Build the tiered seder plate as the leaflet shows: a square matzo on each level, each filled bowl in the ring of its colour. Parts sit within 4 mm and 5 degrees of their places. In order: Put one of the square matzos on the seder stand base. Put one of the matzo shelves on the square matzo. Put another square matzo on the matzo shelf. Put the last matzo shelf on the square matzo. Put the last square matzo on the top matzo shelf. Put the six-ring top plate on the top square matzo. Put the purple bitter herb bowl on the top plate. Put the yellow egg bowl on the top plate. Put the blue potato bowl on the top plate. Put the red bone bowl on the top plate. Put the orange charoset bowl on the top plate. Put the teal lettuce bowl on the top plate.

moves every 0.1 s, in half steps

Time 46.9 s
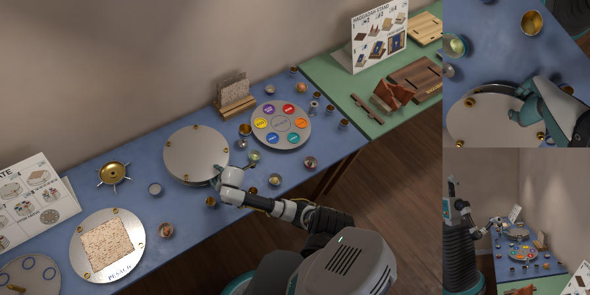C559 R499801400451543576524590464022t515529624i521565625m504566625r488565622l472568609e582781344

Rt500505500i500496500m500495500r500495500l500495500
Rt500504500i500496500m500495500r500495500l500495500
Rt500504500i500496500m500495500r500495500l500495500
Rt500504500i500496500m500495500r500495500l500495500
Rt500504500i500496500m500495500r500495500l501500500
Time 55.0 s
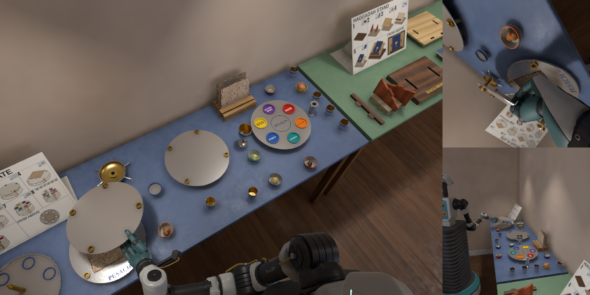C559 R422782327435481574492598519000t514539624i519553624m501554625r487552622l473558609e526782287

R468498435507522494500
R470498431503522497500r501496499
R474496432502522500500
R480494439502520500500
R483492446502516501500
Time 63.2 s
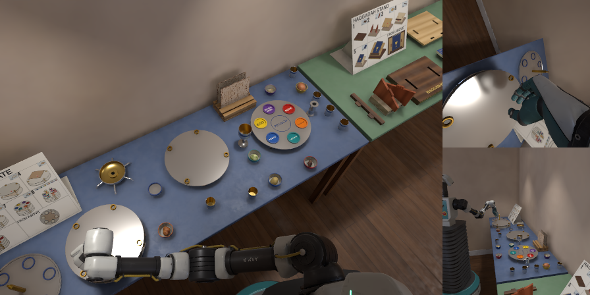C559 R399778310489584554436535432017t515531624i521563626m504563626r488564622l473566609e492752294

B502498491
B505496482
B507494472
B510492463
B512490454
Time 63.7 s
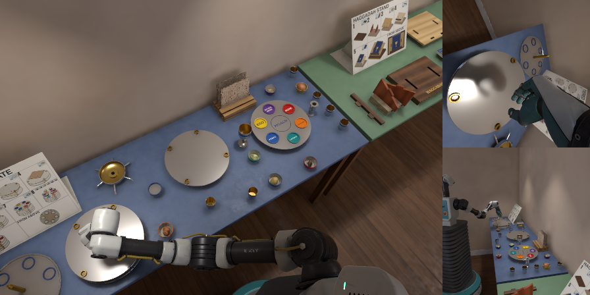C559 R402778330495584555429535439017t515531624i521563626m504563626r488564622l473566609e492752303

B514488448
B515486440
R502496499 B516485435
B518484430
B519483425
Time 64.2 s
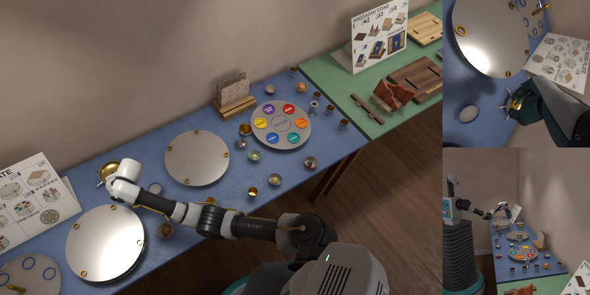C559 R417778377508584554416535458017t515531624i521563626m504563626r488564622l473566609e497752327

B520482421
B520481420
B520481420
B520481420
B519482423
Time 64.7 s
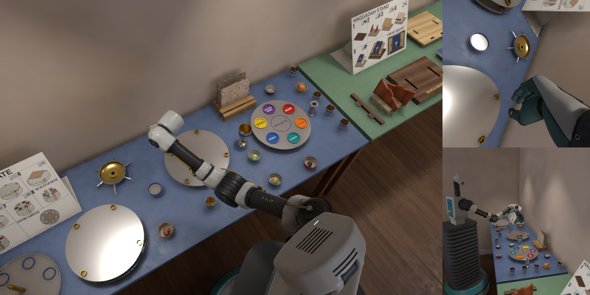C559 R451778428524584549408535485017t515531624i521563626m504563626r488564622l473566609e513752356

B518483427
B518484430
B517485434
B515487440
B513488448
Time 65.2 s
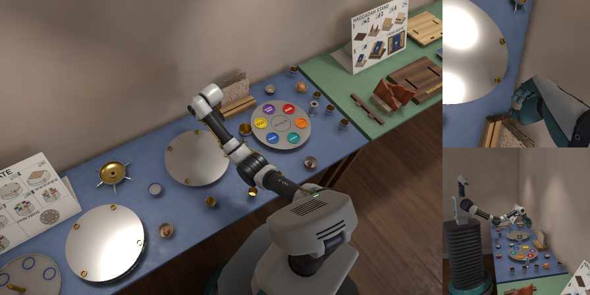C559 R486778458535584542407535507017t515531624i521563626m504563626r488564622l473566609e532752376

B511490456
B509492465
B507494473
B505496482
hold
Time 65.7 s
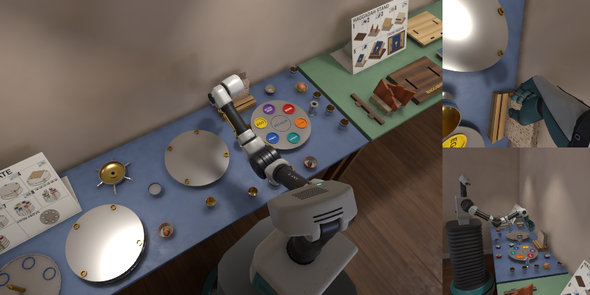C559 R508778471540584537408535519017t515531624i521563626m504563626r488564622l473566609e543752383

hold
hold
hold
hold
hold
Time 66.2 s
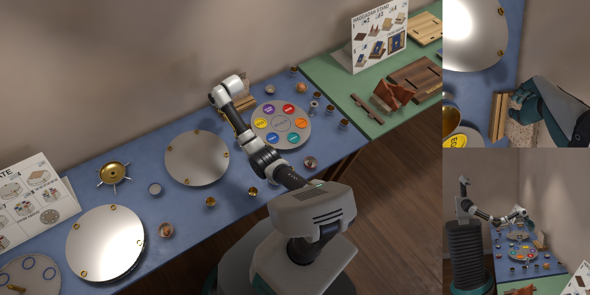C559 R508778470540584538408535519017t515531624i521563626m504563626r488564622l473566609e543752383

hold
hold
R502492501501504504500
R506488508501508509500
R512480521501516517500
R515472530500524523500
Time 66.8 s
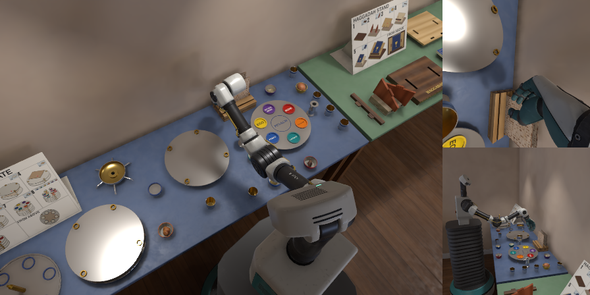C559 R508776473537586536408530524017t515531624i521563626m504563626r488564622l473566609e545751385

R518466540500532530500
R519464544500534536500
R522464548502536539500
R522466548502536539500
R522470548501536540500
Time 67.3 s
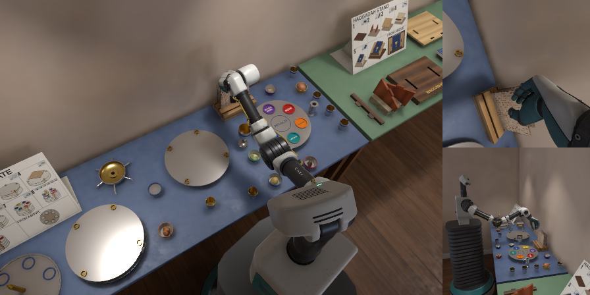C559 R512770483521594528413505549017t515531624i521563626m504563626r488564622l473566609e553747391

R522476548501536540500
R522484548502536539500
R522488548502536539500
R519492543500532536500
R516496533500526532500
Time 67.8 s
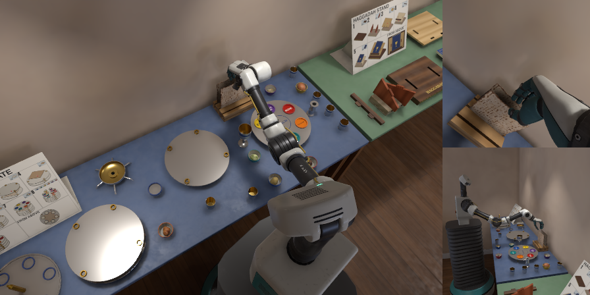C559 R517766497493597525439476575017t515531624i521563626m504563626r488564622l473566609e559746394

R511498523501520522500
R506500513502512513500
R502498505502506507500
hold
hold
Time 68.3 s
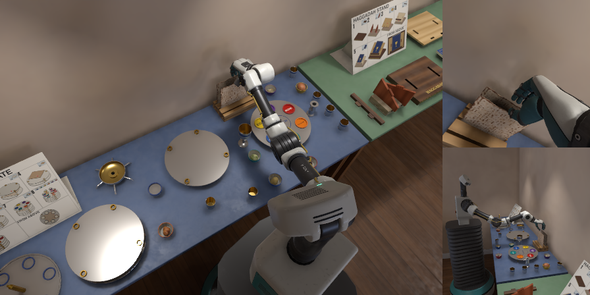C559 R518766502484595527450469581017t515531624i521563626m504563626r488564622l473566609e561746395

hold
R500502494500498500500
R500512494
R500524494501496498500
R498532493501496498500
R498534493500496500500
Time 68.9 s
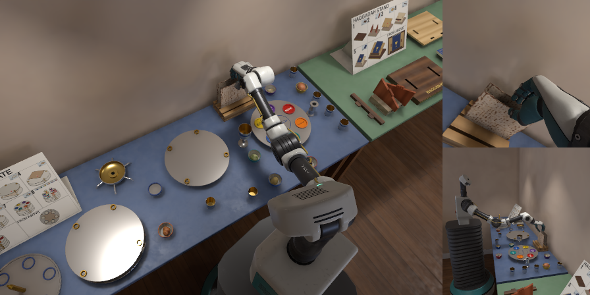C559 R519770501484595526448469580017t515531624i521563626m504563626r488564622l473566609e562747394

R498530495
R499520496
R499512496
hold
hold
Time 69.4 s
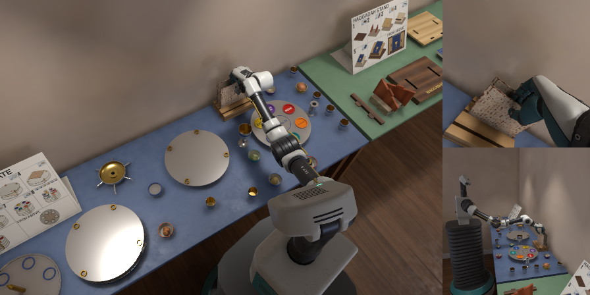C559 R518777501483595526447469579017t515531624i521563626m504563626r488564622l473566609e562748393

hold
Rt500505500i500494500m500494500r500495500l500495500
hold
Rt500505500i500494500m500494500r500495500l500494500
R501496496t500505500i500494500m500494500r500495500l500494500
Rt500505500i500494500m500494500r500495500l500494500
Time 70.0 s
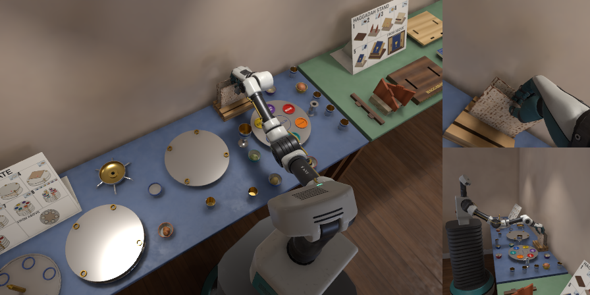C559 R518777501483595526447469579005t515536625i521556626m504556626r488558622l472559609e562748393

Rt500505500i500494499m500494499r500495500l500494500
Rt500504499i500497499m500498499r500492500l500493500
Rt501510496i500495497m500498498
Rt501515494i499493497m501498498r500497499
Rt501516494r500496498l500499500
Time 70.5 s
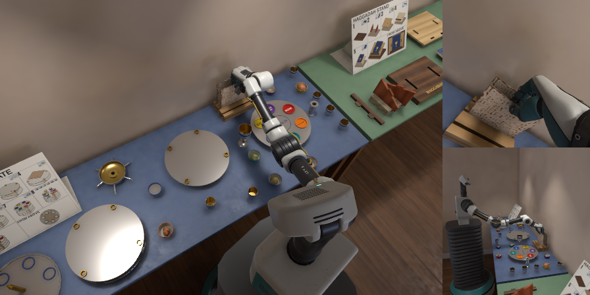C559 R518777501483595526447469579000t515538624i521553625m504553625r487553623l472550610e562748393

hold
Rm500497498r501496498
R499492496498500499500r501495498
R499486496
R500476494496502499500m500498499r501496498
R503466492492502497500
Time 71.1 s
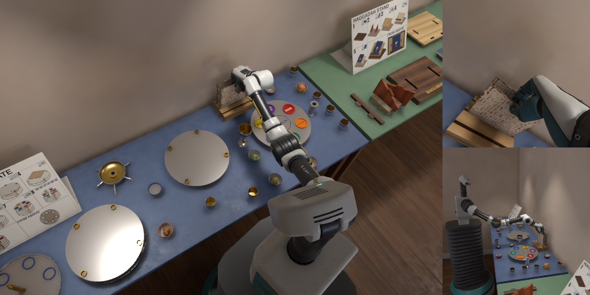C559 R518776500484596524447471580000t515538624i520553625m504553625r487552623l472550610e562747394

R506458487489500494500
R508454484488500492500
R505450480488500492500
R497448478487498494500
R479454476491494497500
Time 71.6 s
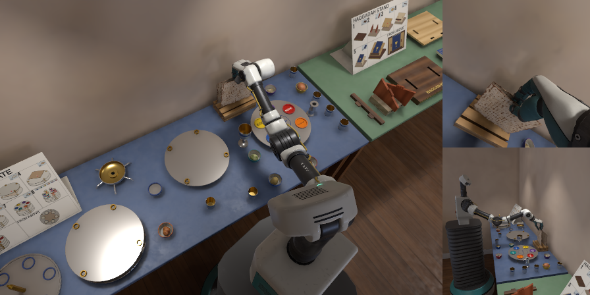C559 R520765497490598514445483582000t516538624i520554626m504553625r488550622l472550610e559742396

R459464471494492500500
R439476462494488504500
R426486456495484509500
R419492451496482511500
R418494449496480511500
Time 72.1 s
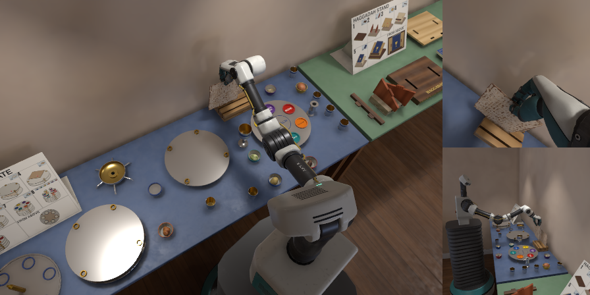C559 R504760488484598508437484576000t516538624i520554626m504553625r488550622l472550610e553741395

R421492448496480511500
R423488453498480512500
R429488461500482513500
R436486470502484511500
R454488480503488510500
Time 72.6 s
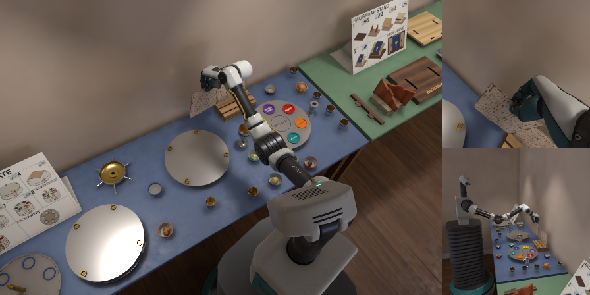C559 R486759478474597503428479565000t516538624i520554626m504553625r488550622l472550610e546742391

R468490487504492508500i500492497m500499500
R486492493
hold
hold
hold
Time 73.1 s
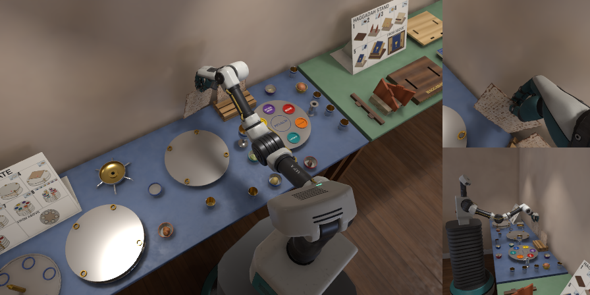C559 R480757476470595504425474561000t516538624i521554626m504553625r488550622l472550610e544741391

hold
B499499505
B497496515
B495493526
R503496497 B493491536
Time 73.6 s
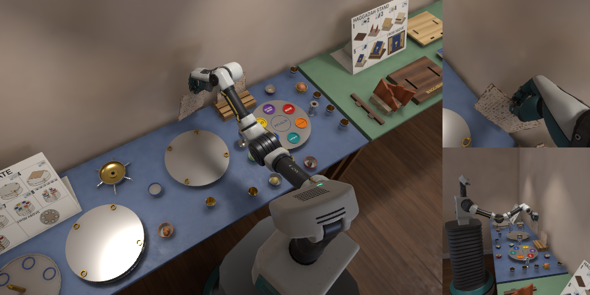C559 R472757472470595502422474557000t516538624i521554626m504553625r488550622l472550610e542741391

B491488545
B489486553
B488484560
B487482567
B486480573
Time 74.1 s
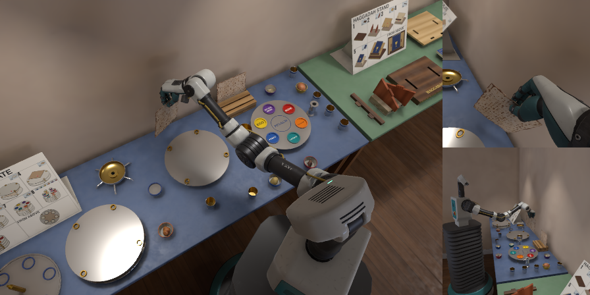C559 R443757452470595495411474538000t516538624i521554626m504553625r488550622l472550610e531741389

B486480576
B486480577
B485479578
B485479578
Rt499514494m499500500 B486480575
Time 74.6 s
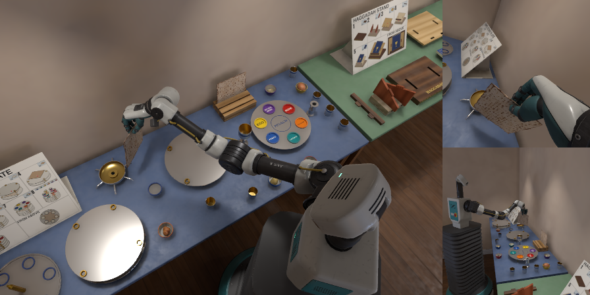C559 R414757416473595487404474510000t516538624i521554626m504553625r488550622l472550610e516741382

B486481572
B487482565
B489484559
B490486552
B491489545
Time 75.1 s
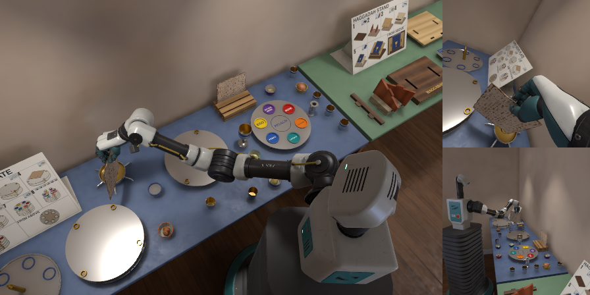C559 R399758384477595481404475488000t515539624i521554626m503553625r488550622l472550610e505741373

B493491535
B495494525
B497496514
hold
hold
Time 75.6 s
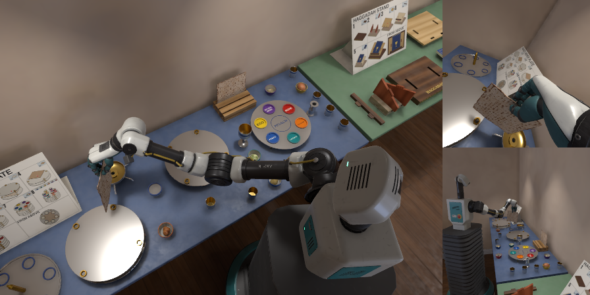C559 R396758374478595479405474482000t515539624i521554626m503553625r488550622l472550610e502741370

hold
hold
hold
R503496490501498502500
R501496480500496504500
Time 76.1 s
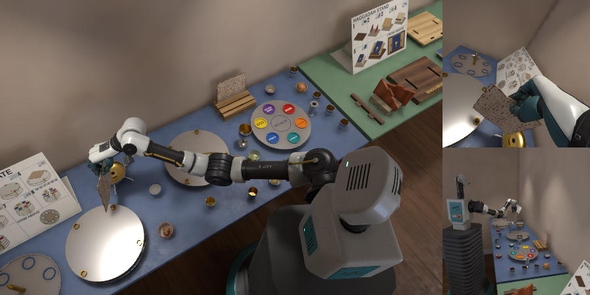C559 R396758374478595479405474481000t515539624i521554626m503553625r488550622l472550610e503741370

R499498464501490508500
R498498449501486515500
R498500432503484518500
R499502423501482519500
R498500417501480519500
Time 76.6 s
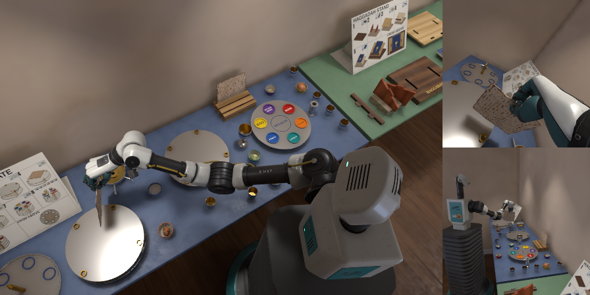C559 R394758358468592477413462468000t515539624i521554626m503553625r488550622l472550610e504747365

R501500418501478521500
R503500418501480521500
R505502417500480522500
R505504417500480522500
R507506418501482519500
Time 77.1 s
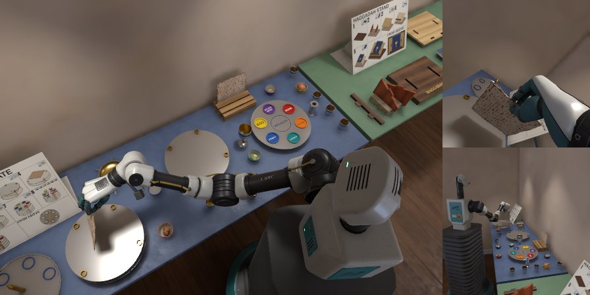C559 R394760337456585471429447454000t516539624i521554626m503553625r488550622l472550610e507753356

R508508426500484517500t498513495i499491496m501500500
R509510439501486515500
R507510457500490511500
R505506473
R503502486499498503500
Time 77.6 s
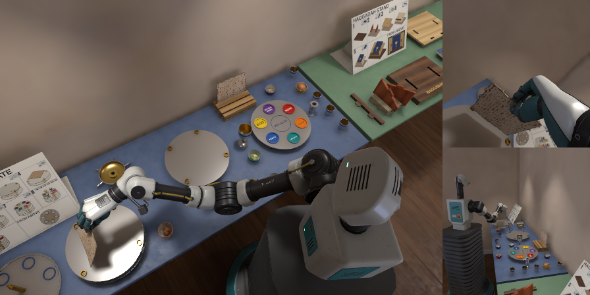C559 R395762325451581467438441448000t515539624i520554625m504553625r488550622l472550610e509756350

hold
hold
hold
R502506499501500502500
R502518499500498504500
R502528499498498505500
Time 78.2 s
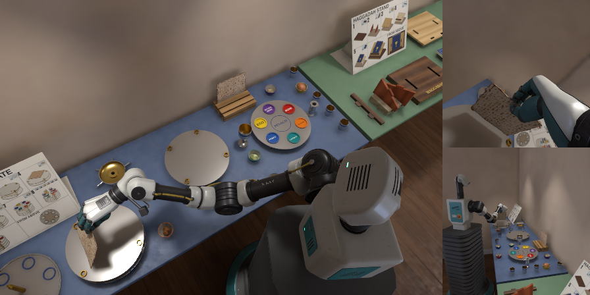C559 R395764325450580466440440447000t515539624i520554625m504553625r488550622l472550610e510756350

R502530499498498505500
R502522499500498504500
R504516500t499510497i500493498
R512510504500500500500t500503499i500498499r500499500
R520510507501500497500t500499500i500501500m500501500r500501500l500501500
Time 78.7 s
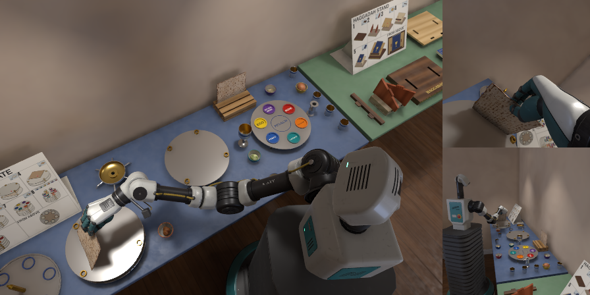C559 R395771325449578465442438447001t515538624i521554626m504553625r488550622l472550610e511759352

R525510510t500497500i500503500m500504500r500503500l500504500
R525510510503500497500t500500499i500501500m500501500r500501500l500501500
R526514512t500499500i500502500m500502500r500503500l500503500
R523516510503500497500t500495500i500507500m500507500r500508500l500506500
R523520510t500490501i500510500m500511500r500513500l500515500
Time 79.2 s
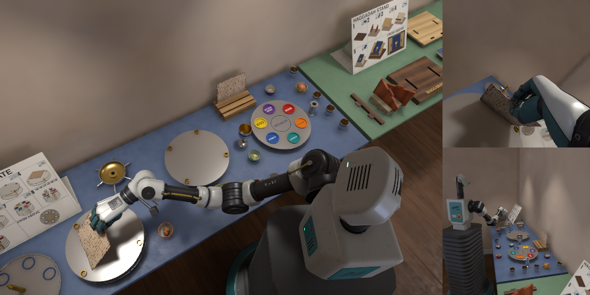C559 R401775329451580466440441446007t515535624i521558625m504557625r488555622l472554610e516764354

R523522510501500497500t500494500i500506500m500506500r500509500l500512500
R524528512500500496500t500492500i500507500m500508500r500510500l500511500
R523530510502500495500m500504500l500507499
R523534509t500493500i500507500m500507500r500507500l500508499
R520536507503500497500
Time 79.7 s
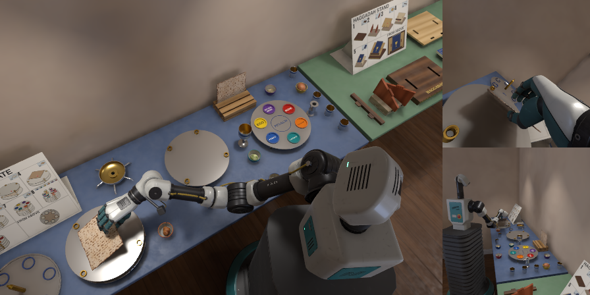C559 R407783332453582467438443445030t515524624i521569625m504569625r488569622l472571609e521769356

R517540506t500494500i500505500m500505500r500505500l500506500
R515542505503500497500t500495500i500505500m500505500r500505500l500505500
R512548504t500495500i500505500m500505500r500505500l500505500
R510546505501500497500
R515530505r500502500
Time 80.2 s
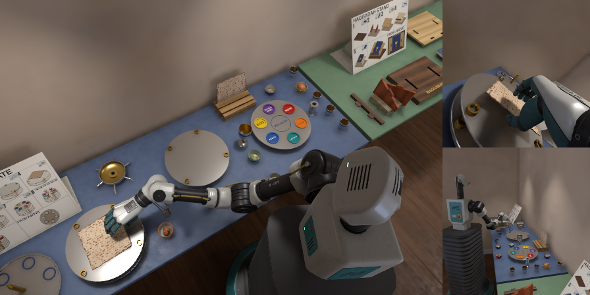C559 R410794333455584469437446444044t515517624i521576626m504576625r488576622l472579609e525772357

R517508506
R514498503
Rt500501500
hold
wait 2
R499496498
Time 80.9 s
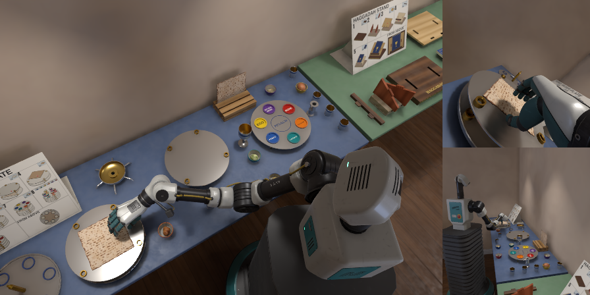C559 R412797335456584469437446444045t515517624i521577626m504577625r488577622l472579609e527773358

R497496497
R493496494
R493496492
R495498493
R496498495
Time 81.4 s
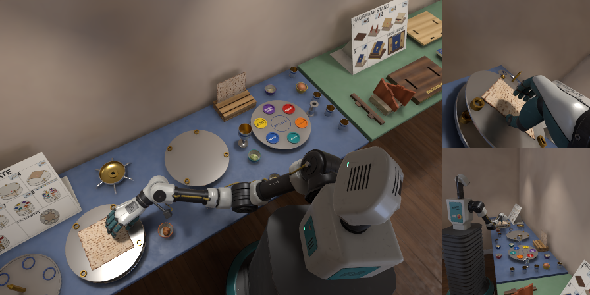C559 R410797334456584469437446444045t515517624i521577626m504577625r488577622l472579609e525772357

hold
R501496497501498502500
hold
R502496499
hold
R502494499
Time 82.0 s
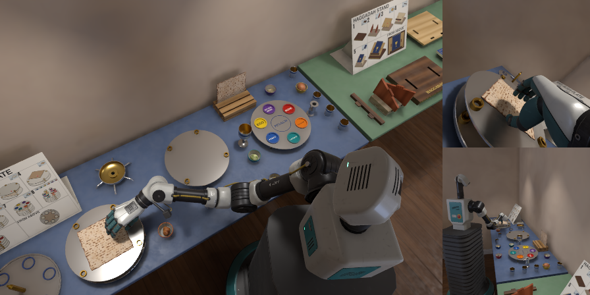C559 R410797334456584469438446444045t515517624i521577626m504577625r488577622l472579609e524771357

R504488500
R510478505499502498500
R517466511
R519460523496504495500t500511500i500489500m500489500r500489500l500494500
R520464542493510492500t500504500i500498500m500499500r500494500
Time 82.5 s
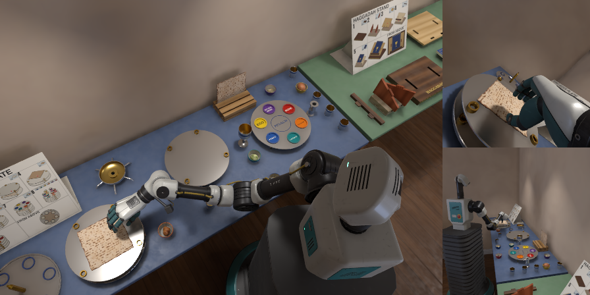C559 R412792336456584468436446446041t515519624i521575626m504575626r487575622l472578609e526773359

R520476563487516488500t500503500i500496500m500496500
R516488582480522482500t500503500i500495500m500495500r500496500l500494500
R516500592475526480500i500494500m500495500l500494500
R515504597474528478500i500495500m500495500
R520508597474528478500t500501500m500499500
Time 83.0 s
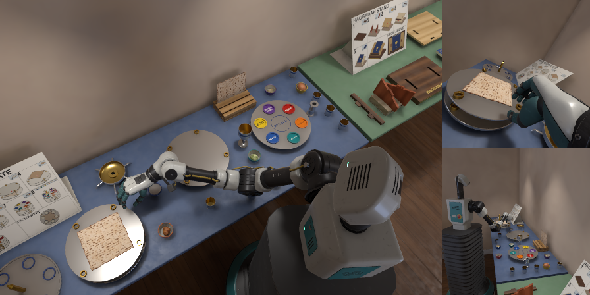C559 R417790360464584460417451472026t515525624i521566626m504567626r488567622l472568609e532773374

R520506597474528478500t500506499i500496499m500497499
R522506597475528479500t500502500i500500499m500499500
R522504597475528479500t500504499i500498499m500498499
R524506596475528479500t500499500i500502500m500501500
R524506598474530478500
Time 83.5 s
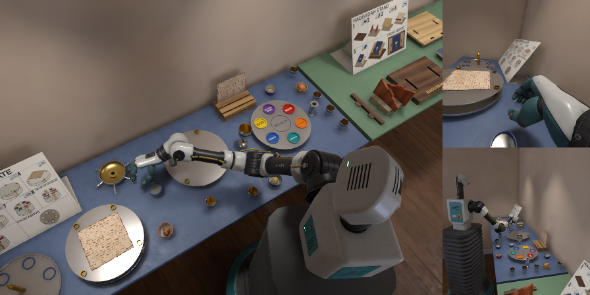C559 R423792385468580450406466505021t515529624i521565625m504565625r488566622l472568609e538770391

R526506597477530479500
R527506594477530479500t500499501
R528504592477530479500
R528504592478532481500
R531504593478532481500
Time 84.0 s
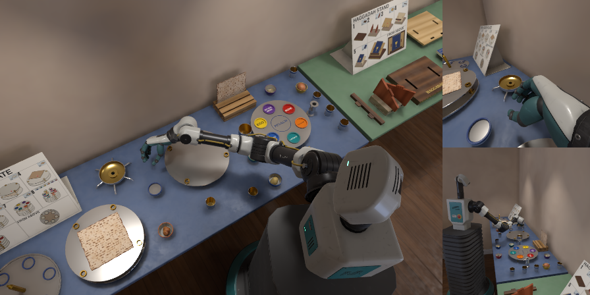C559 R429795410468575442407488536024t515527625i521566625m504566625r488566622l472568609e544764404

R532506590478532481500
R533506588480530480500
R535506585480532480500
R539504586479532478500
R543504586479534478500
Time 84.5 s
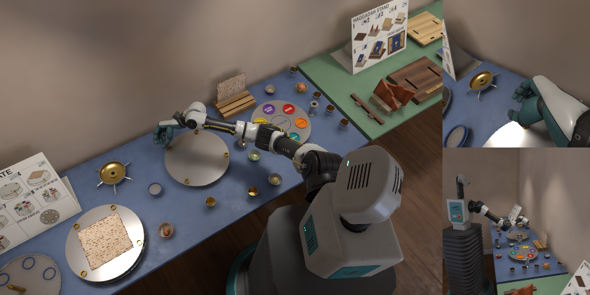C559 R438797433464569437421513560024t515527625i521566625m504566625r488566622l472568609e549757413

R550504588478536476500
R559504587476538475500
R568502583476538475500
R577504578475540473500
R579504568474538471500
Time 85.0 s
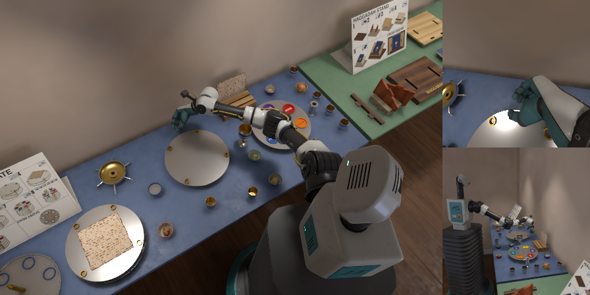C559 R454799455457564436452544576024t515527625i521566625m504566625r488566622l472568609e556748422

R584506558472538470500
R587508544472536470500
R587508531471534468500
R582506520471532468500
R576502510472530470500
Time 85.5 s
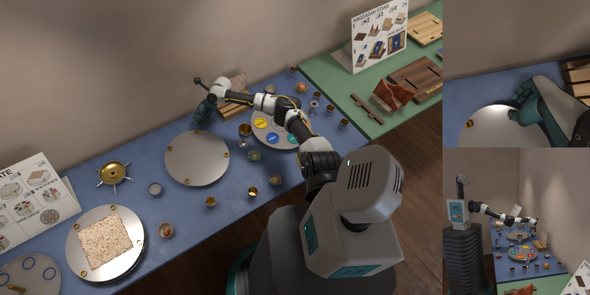C559 R475802465453559434492571570024t515527625i521566625m504566625r488566622l472568609e564737430

R571496501470530471500
R566488494470530471500
R557482491470526473500
R548478490474522476500
R535478491480518480500
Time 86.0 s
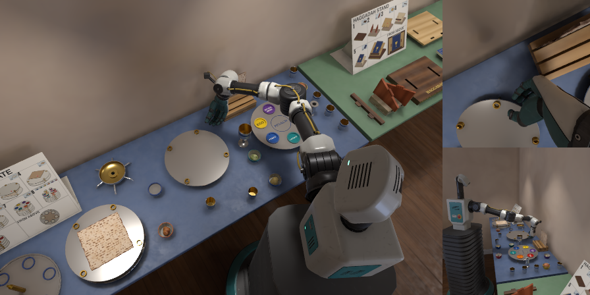C559 R489799464450553432524584548024t515527625i521566625m504566625r488566622l472568609e567725434

R525482493486512486500
R515486494491508493500
R509492495
R504494494500500500500
hold
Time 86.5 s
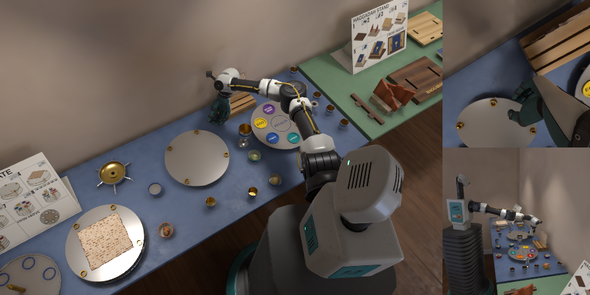C559 R491797464449552431531586541024t515527625i521566625m504566625r488566622l472568609e567722434

hold
hold
hold
R504494494
R503494492
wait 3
